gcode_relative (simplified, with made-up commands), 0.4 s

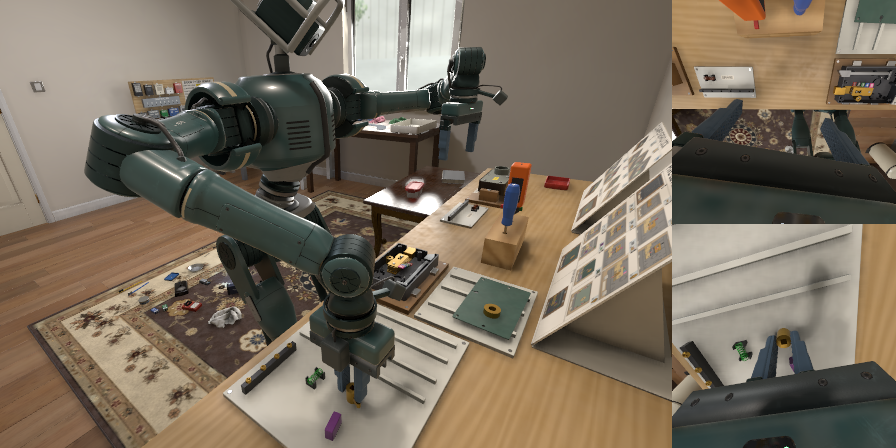R 487 -361 26, 0 1 -100, 100 0 0, 20. L 401 237 246, -1 0 -100, -22 -98 0, 110. Base. Camera 699 -649 454, -57 71 -42, 79 61 -3

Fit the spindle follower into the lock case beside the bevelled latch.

T1 G91 G1 X0.0 Y-0.2 Z15.2 A0.0 B0.0 C0.0 S0.4
